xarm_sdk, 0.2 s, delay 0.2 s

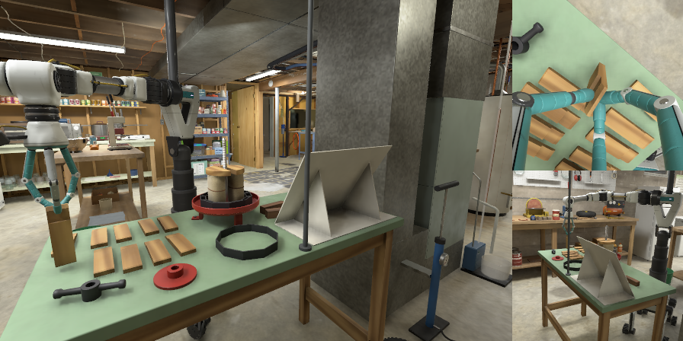R 364 -772 155, 0 0 -100, -93 36 0, 3, tips 0 -11 198, 4 5 197, -4 5 197. Base. Camera 1053 -1045 342, -47 86 -18, 88 48 -1
arm.set_servo_cartesian([363.5, -772.3, 154.7, -179.8, 0.0, -111.2])
arm.set_gripper_position(15)
arm.move_thumb(0.0, -10.9, 197.8)
arm.move_index(4.2, 5.0, 196.7)
arm.move_middle(-4.1, 5.0, 196.9)
base.move(0.0, 0.0, 0.0)

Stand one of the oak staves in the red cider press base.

arm.set_servo_cartesian([362.8, -772.8, 173.9, -179.9, 0.0, -111.2])
arm.set_gripper_position(63)
arm.move_thumb(0.0, 6.9, 191.0)
arm.move_index(-13.6, -8.0, 187.7)
arm.move_middle(13.8, -8.0, 187.9)
base.move(-0.2, -0.1, 0.0)
